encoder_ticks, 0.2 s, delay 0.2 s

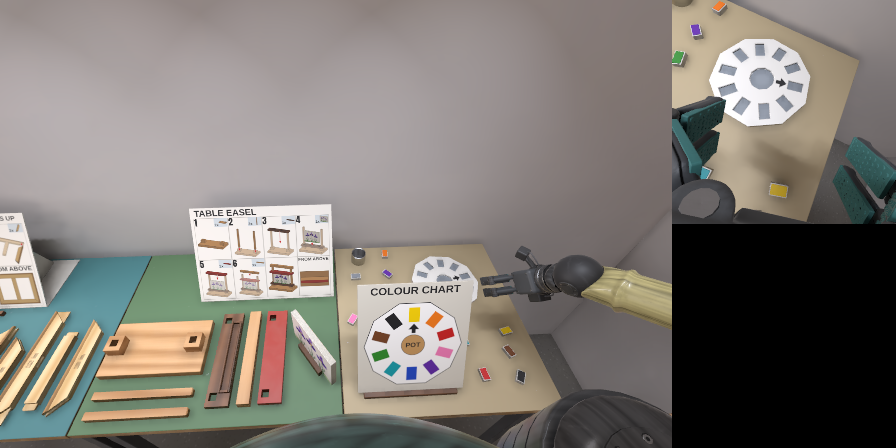R joints 92 117 59 125 56 36 33, 420 -659 162, 54 -6 -84, -18 -98 -5, 112. Torso joints 812. Base. Camera 126 -33 885, 66 -28 -69, -39 -92 0
3095,3384,2721,3468,2682,2461,2419,112,812,0,0,2048

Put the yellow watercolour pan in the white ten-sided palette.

3069,3403,2719,3459,2741,2518,2317,112,811,0,0,2048
